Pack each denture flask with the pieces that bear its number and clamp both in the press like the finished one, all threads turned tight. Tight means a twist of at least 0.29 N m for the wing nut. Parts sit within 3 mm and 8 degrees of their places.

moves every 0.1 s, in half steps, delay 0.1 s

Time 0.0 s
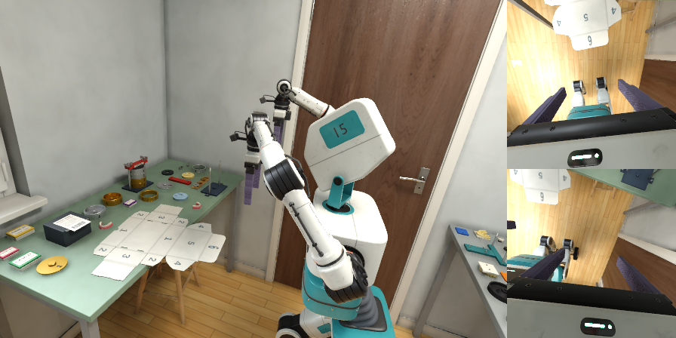C523 R534601560500600500521500598128e600569552 L508624482500600500521500598128e524575411

hold
R500496500 L500496500
R500488500e500488500 L500488500e500488500
R500476500e500474500 L500476500e500474500
R500464500e500464500 L500464500e500464500
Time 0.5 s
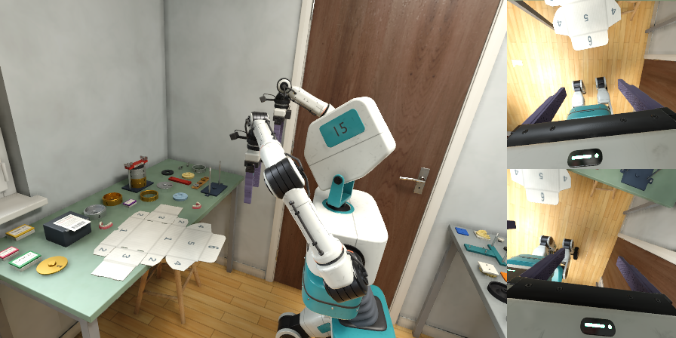C523 R534598560500600500521500598128e600567552 L508621482500600500521500598128e524572411

R500456500e498460498 L500456500e500460502
R500450500e496458496 L500450500e502458504
R500454500e498458498 L500454500e502460502
R500460500e500460500 L502460500e500460500
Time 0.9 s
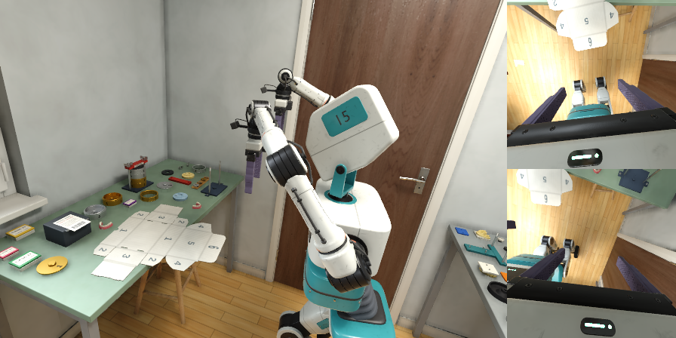C523 R534587560500600500521500598128e599558551 L508610482500600500521500598128e525563412

R500462500e500460500 L500462500e500460500
R500460500e500460500 L500460500e500460500
R500462500e502460502 L500462500e498460500
R500462500e502460502 L500462500e498460500
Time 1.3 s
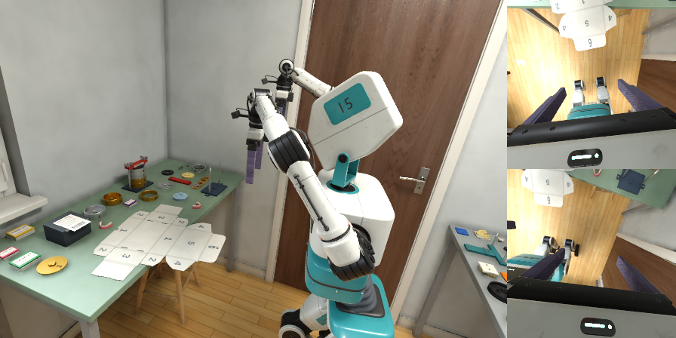C523 R534579560500600500521500598128e599549551 L508602482500600500521500598128e525554412

R500460500e500460500 L500460500e500460500
R500460500e500460500 L500460500e500460500
R500460500e500460500 L500460500e500460500
R500460500e500460500 L500460500e500460500
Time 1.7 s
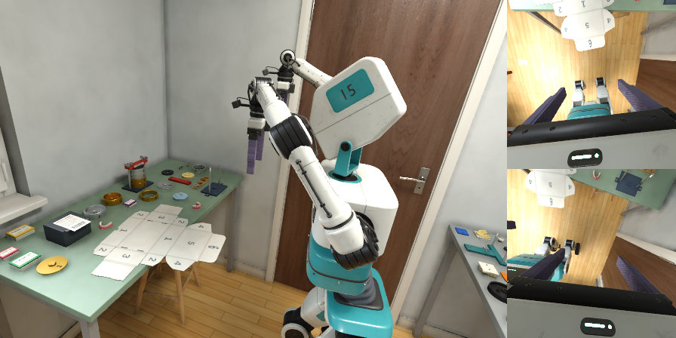C523 R534570560500600500521500598128e599540551 L508593482500600500521500598128e525546412

R500460500e500460500 L500460500e500460500
R500460500e500460500 L500462500e500460500
R500460500e500460500 L500462500e500460500
R500466500e502462502 L500464500e500460498
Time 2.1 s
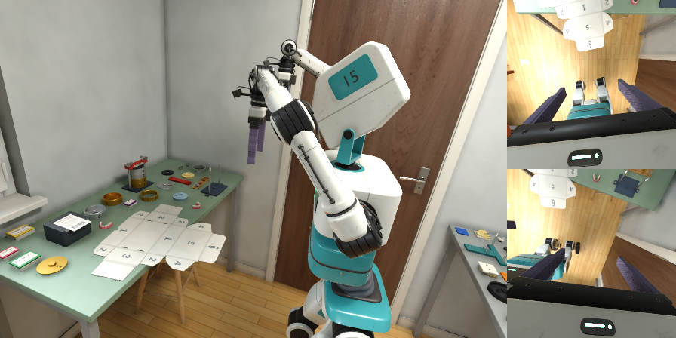C523 R534561560500600500521500598128e599531551 L508585482500600500521500598128e525537412

R500476500e507464505 L500474500e498462496
R500488500e504480504 L500488500e498478496
hold
hold
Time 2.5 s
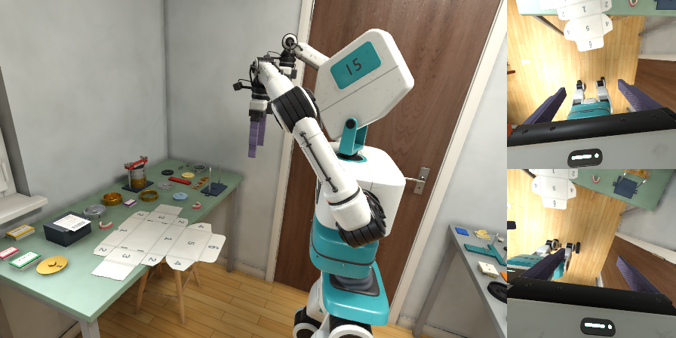C523 R534558560500600500521500598128e600526552 L508582482500600500521500598128e524532411

hold
hold
L500498500500500500476
hold
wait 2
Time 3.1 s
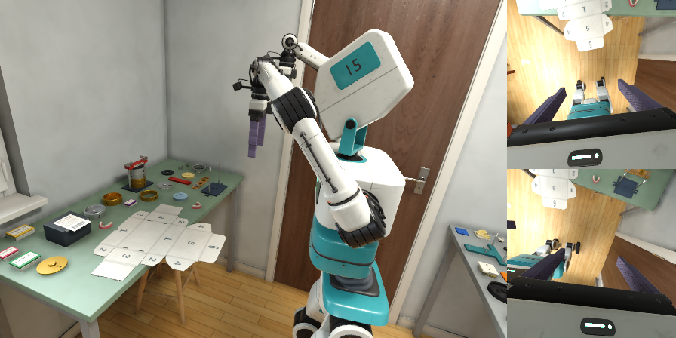C523 R534558560500600500521500598128e600526552 L508581482500600500521500598128e524532411

hold
hold
hold
hold
hold
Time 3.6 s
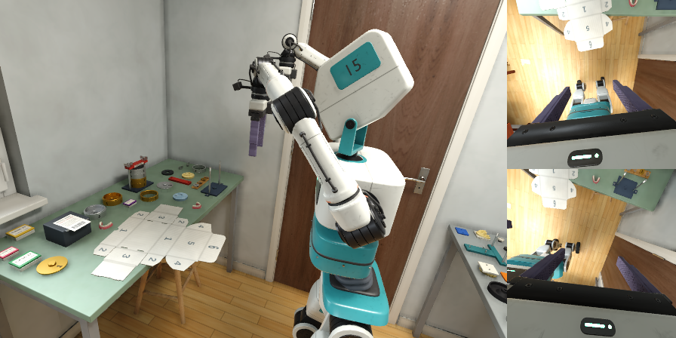C523 R534558560500600500521500598128e600526552 L508581482500600500521500598104e524532411

hold
B500500498
B500500488
B500500475
R502500502 L502500502 B500500467
B500500472
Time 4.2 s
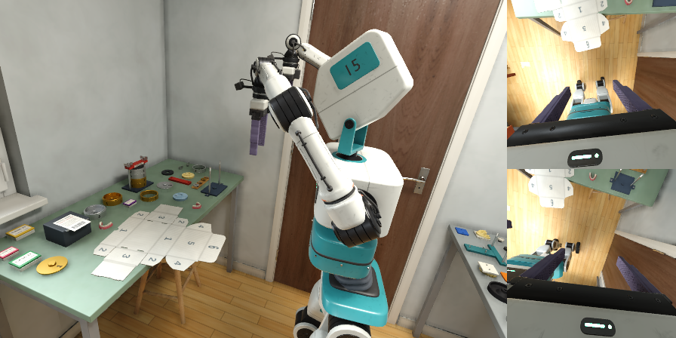C523 R543558564500600500529500596128e606526551 L511581489500600500529500596104e522532416

B500500486
B502500494
B506500490
B511500481
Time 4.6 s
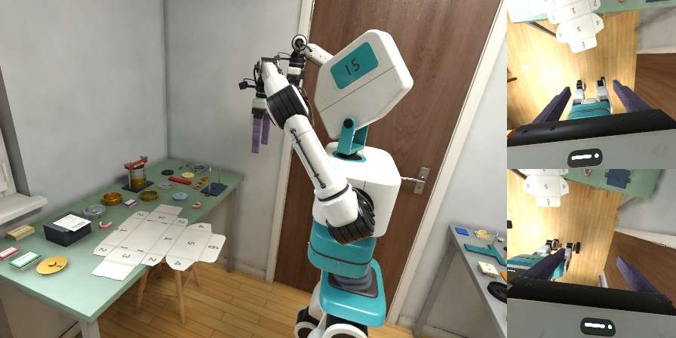C523 R545558566500600500531500595128e610526551 L511581491500600500531500595104e520532419

B515500472
B518499464
B522499457
R502500502 L500500502 B525499450
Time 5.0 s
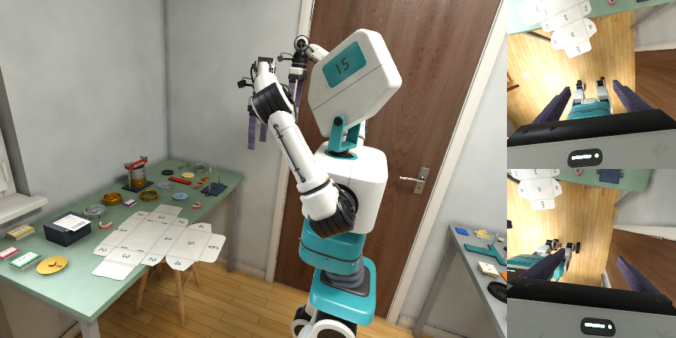C523 R550558573500600500541500591128e613526552 L509581503500600500541500591104e510532430

B529499444
L500500502 B531498439
B534498434
B536498430
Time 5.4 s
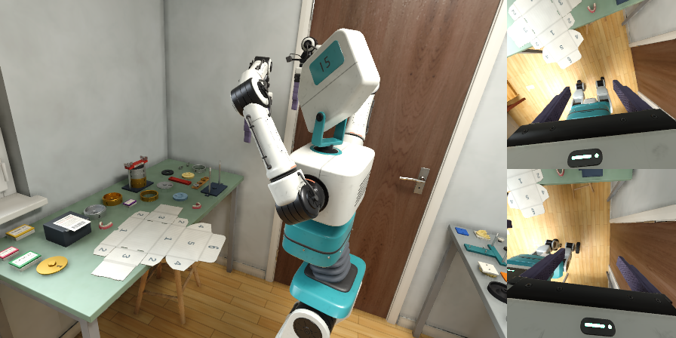C523 R564558586500600500560500580128e619526552 L508581526500600500559500580104e495532451

B538497426
B539497423
R502500502 B541497420
B541497419
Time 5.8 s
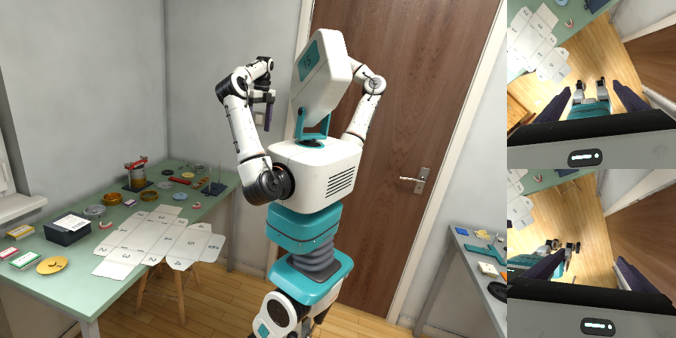C523 R579558596500600500575500566128e627526550 L512581549500600500575500566104e483532482

B542497418
B542497419
B541497420
B540497421
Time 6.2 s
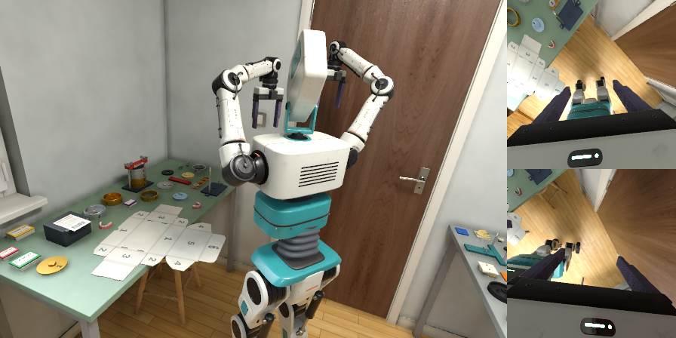C523 R599558603500600500589500546128e634526547 L522581574500600500589500546104e478532516

L502500500 B539497424
B537497427
B535497431
B532498436
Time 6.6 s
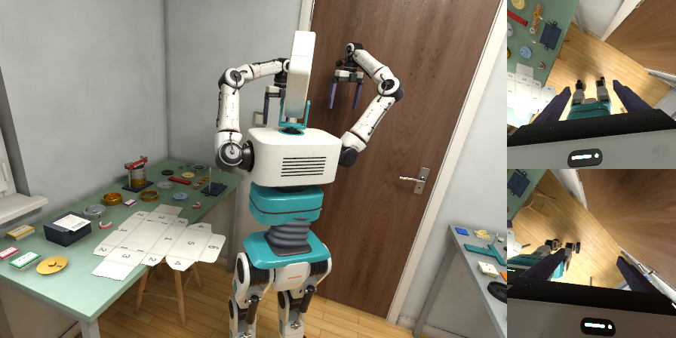C523 R621558604500600500598500522128e640526542 L540581596500600500598500522104e481532547

B530499442
B527499447
R498500500 B524499454
B520499461
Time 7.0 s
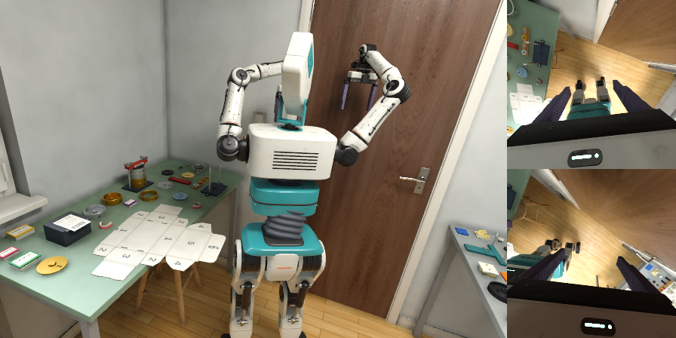C523 R633558603500600500600500508128e644526538 L551581606500600500600500508104e488532569

B516499468
L498500498 B512500475
B508500483
R496498500 B505500491
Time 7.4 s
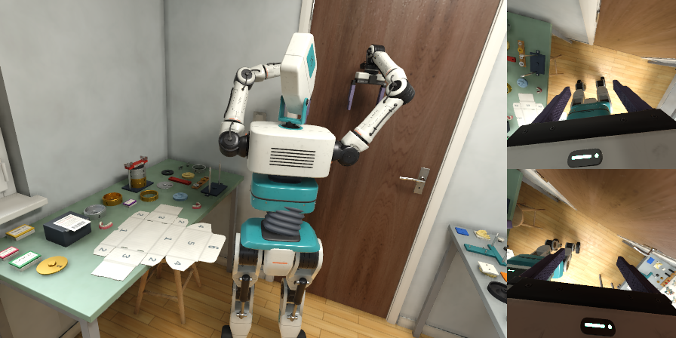C523 R639558601500600500600500500128e645526535 L558581610500600500600500500104e492532579

L498498500
R500500500
hold
hold
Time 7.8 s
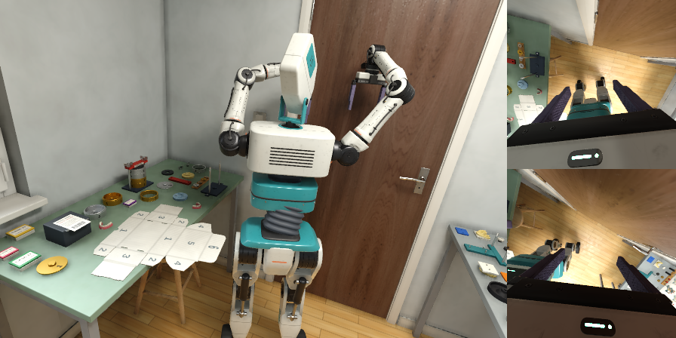C523 R639558601500600500600500500128e645526535 L558581611500600500600500500104e492532580

hold
hold
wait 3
L476494496500496500500
L447490491502492500500
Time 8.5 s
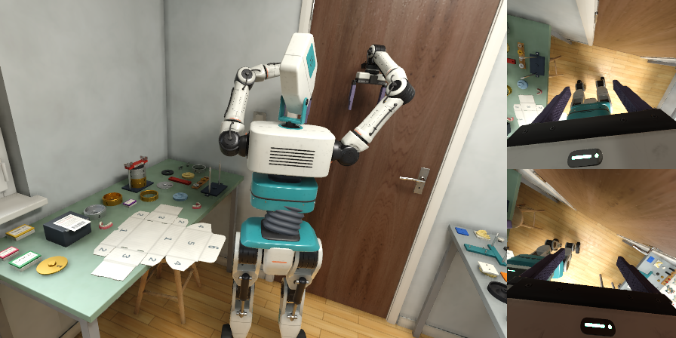C523 R640558601500600500600500500128e645526535 L558581611500600500600500500104e490531580

L420500486502488500500
L406518484502486500500e401490480
L400530482502484500500e397496474
L400534482500484502500e399504474
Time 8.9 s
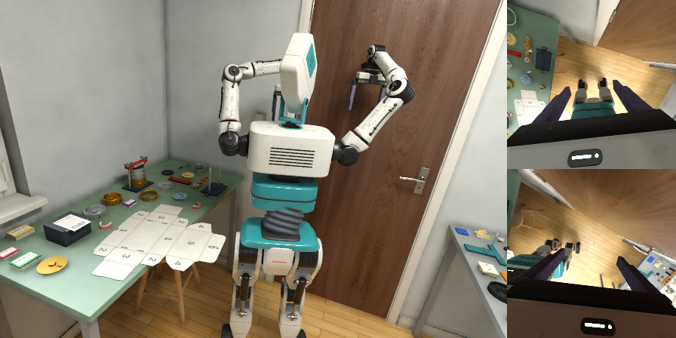C523 R640558601500600500600500500128e645526535 L540583608500600502600499509104e469529576

L400536482500486502500e405512474
L400538484500486502500e407518471
L400540482500484502500e408524467
L402542482502484502500e412530465
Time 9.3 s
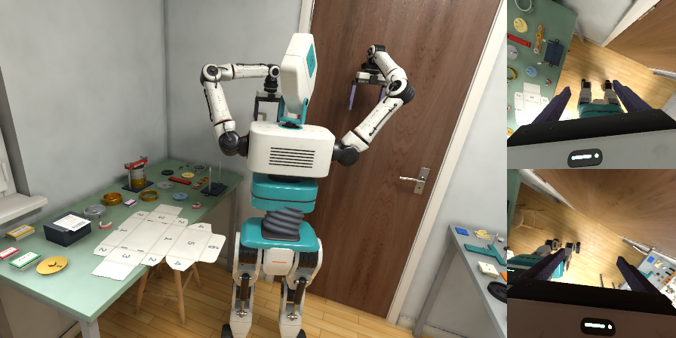C523 R640558601500600500600500500128e645526535 L518591604500600503598499521104e448533569

L402544484502486502500e416538462
L402542484500486502500e419544460
L404544482500484502500
L404544482502484502500
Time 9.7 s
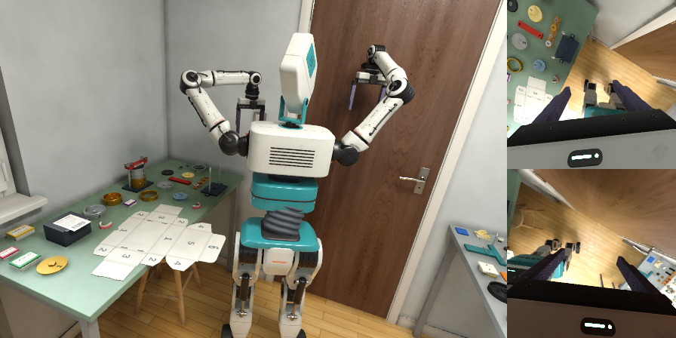C523 R640558601500600500600500500128e645526535 L496601600499600505595499532104e429544560

L404546484502486504500e426578465
L404546484500486504500
L402546484500484502500
L402546484500484502500
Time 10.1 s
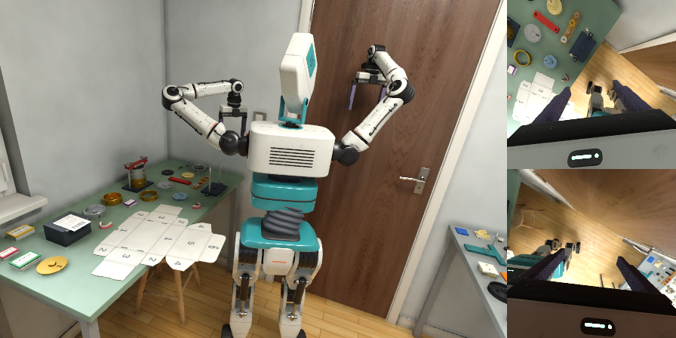C523 R640558601500600500600500500128e645526535 L472612596498600506590499544104e413563550

L404546484502484504500
L404548484502484504500
L404546484500486504500
L404546484500486504500
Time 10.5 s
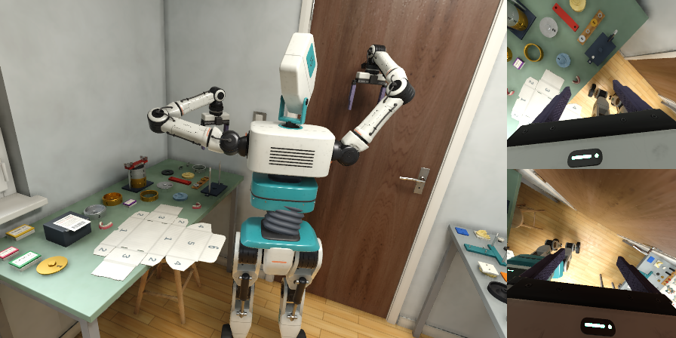C523 R640558601500600500600500500128e645526535 L454622592497600507585499553104e406586538

Re500500502 L414542487500486504500e496578444
L422538488500488504500e500552444
L422538486500488504500e506538443
L414542485502486502500e512534436
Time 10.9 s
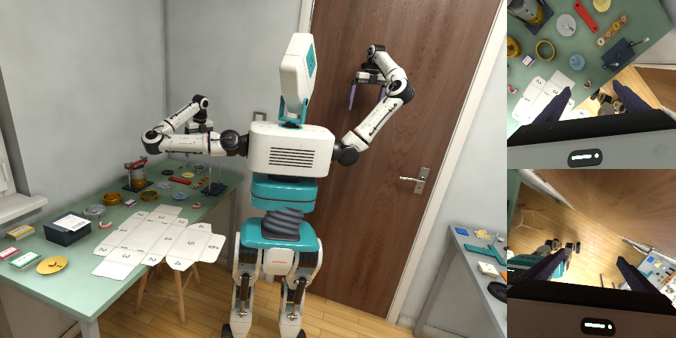C523 R640558601500600500600500499128e645527536 L435631589495600507579500561104e406600525

L406546486502484502500e513520428
L404550484502484504500e515502430
L404550484500486504500e514492436
L404548484502486504500e513476448
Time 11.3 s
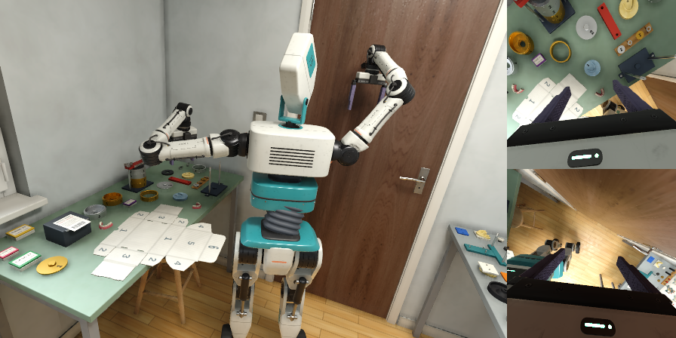C523 R639558601500600500600500500128e645526535 L415642585493599508571499570104e409602510

L402548486502484504500
L402548486502484504500
L404550486502484504500
L406550486502486504500
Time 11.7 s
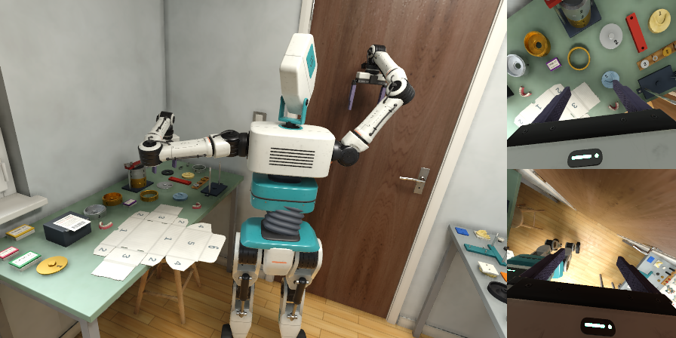C523 R640558601500600500600500500128e645527536 L394652582491599508563500578104e411599503

L406550486502486504500e500506502
L404550486502484502500
L402550488502484502500
L404550488502484504500
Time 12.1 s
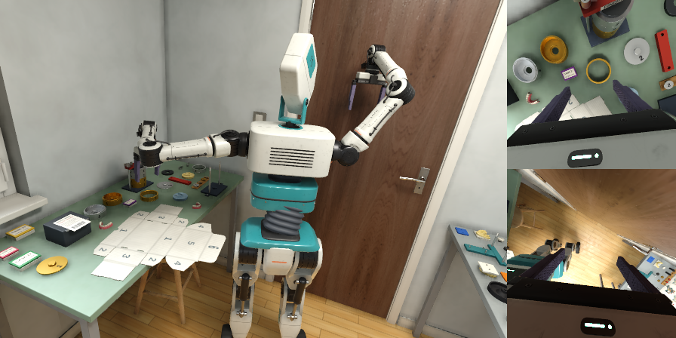C523 R640558601500600500600500500128e645526536 L370665577489599507552500585104e410599505

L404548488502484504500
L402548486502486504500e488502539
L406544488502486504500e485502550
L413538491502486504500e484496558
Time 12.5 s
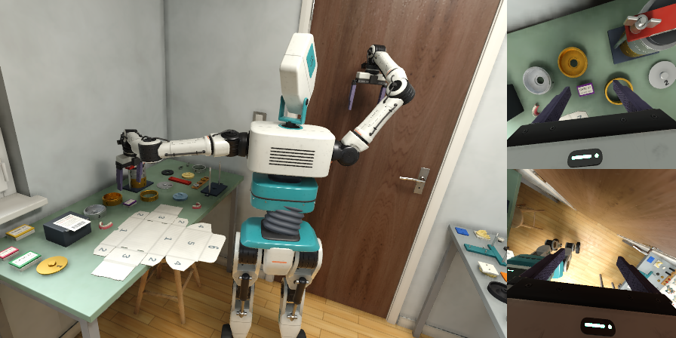C523 R640558601500600500600500500128e645526535 L352674573487599507543500590104e408599513

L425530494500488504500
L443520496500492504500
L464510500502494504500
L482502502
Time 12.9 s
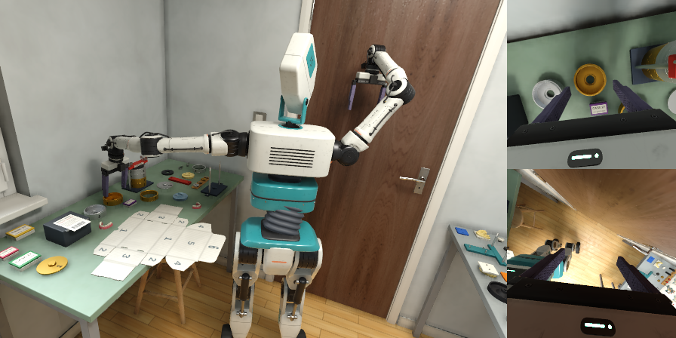C523 R640558601500600500600500500128e645526535 L337680571485599506536500593104e406597523

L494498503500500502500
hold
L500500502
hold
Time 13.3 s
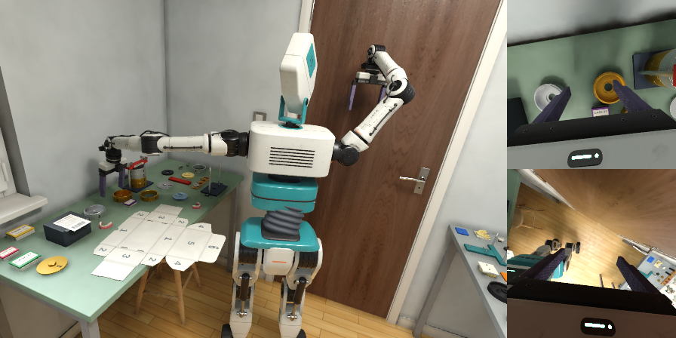C523 R640558601500600500600500500128e645526535 L336680571484598506536500593104e406597524

hold
L511494511
L521488524
L530494533
L532504537
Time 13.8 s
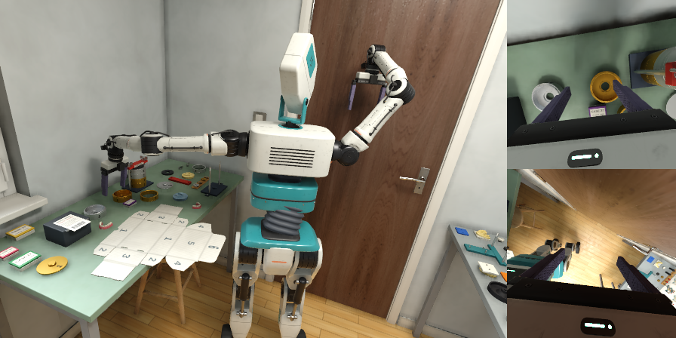C523 R640558601500600500600500500128e645526535 L339679575484598506535500594104e406597523

L528508533
L521508524
L511504513
hold
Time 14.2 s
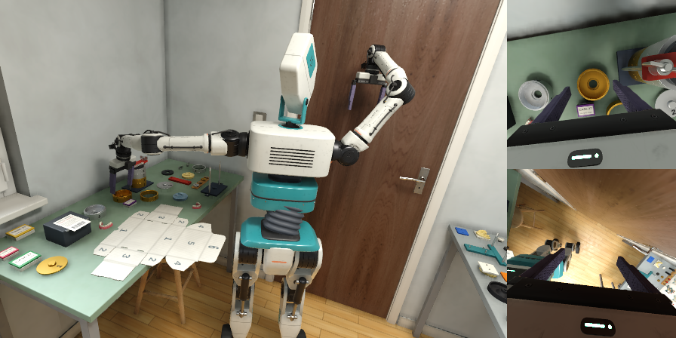C523 R640558601500600500600500500128e645526535 L344680581484598506535500594104e406596524

hold
hold
hold
L498516500
L496532500
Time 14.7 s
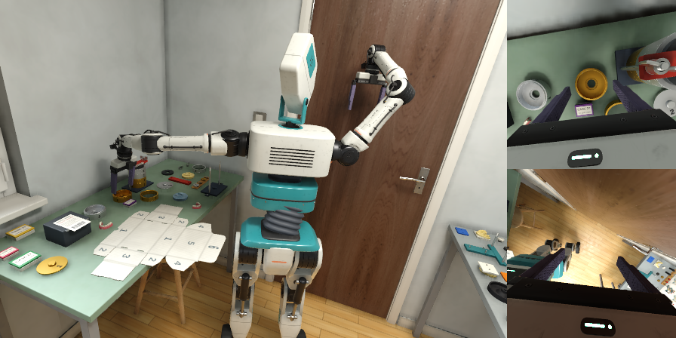C523 R640558601500600500600500500128e645526535 L344682581484598506535500594104e406596525

L496536500
L498534500
L500530500
L500524500
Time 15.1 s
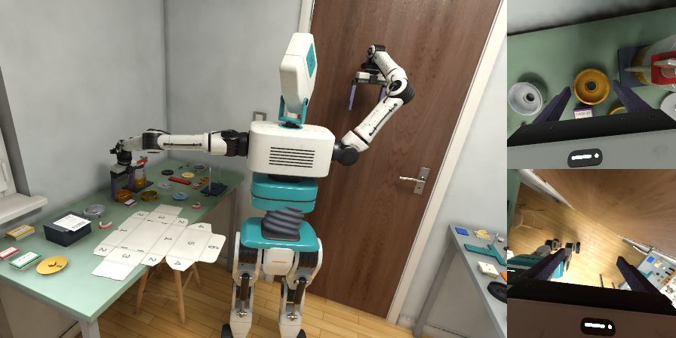C523 R640558601500600500600500500128e645526535 L344689581484599506535500593104e405596529

L500514500
hold
hold
L500500500500500500482
hold
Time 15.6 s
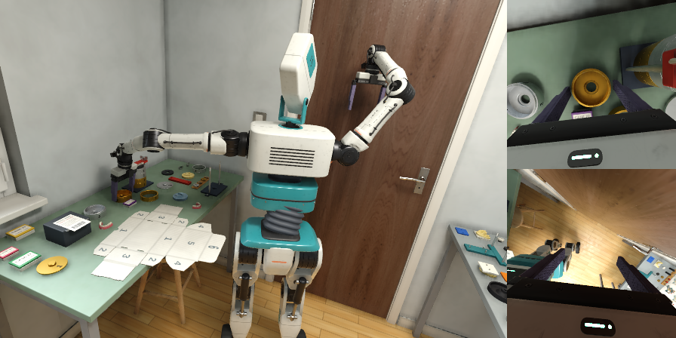C523 R640558601500600500600500500128e645526535 L344691581484598506536500593104e405595530

hold
hold
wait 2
L500496500500500500492
L500476500
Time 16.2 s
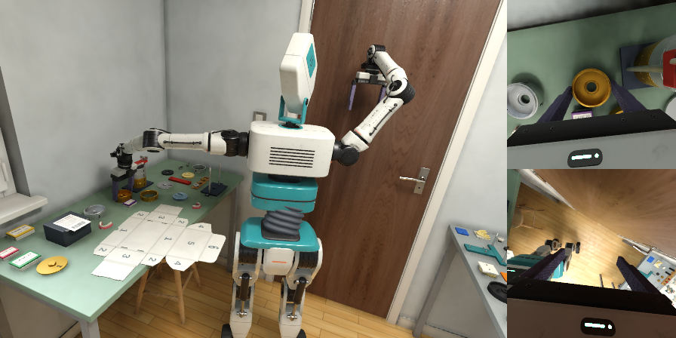C523 R639558601500600500600500500128e645526535 L344691581484598506536500593092e405595529

L502452502500504500500
L509426507502516500500
L519406510502528500500
L532404517500534500500
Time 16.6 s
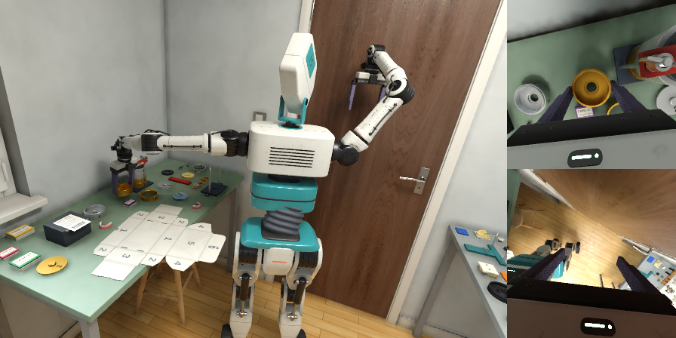C523 R639558601500600500600500500128e645526535 L346677582485599508546500589092e406596522

L545412524500538500500
L555422528500538500500
L566430533502536500500
L572438539502536500500
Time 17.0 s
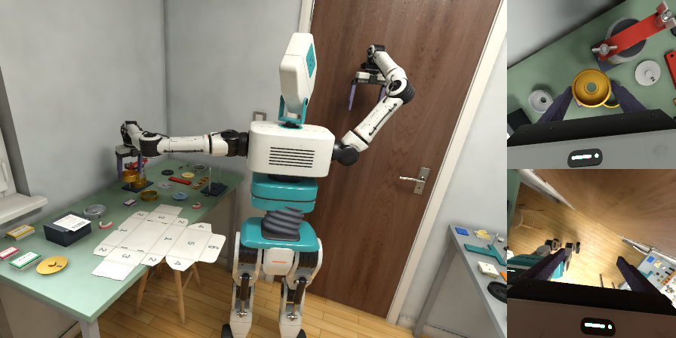C523 R639558601500600500600500500128e645526535 L357660588487599512569500573092e407597517

L577444542500538500500
L579452544500538500500
L581458546500536500500
L583464548500536498500
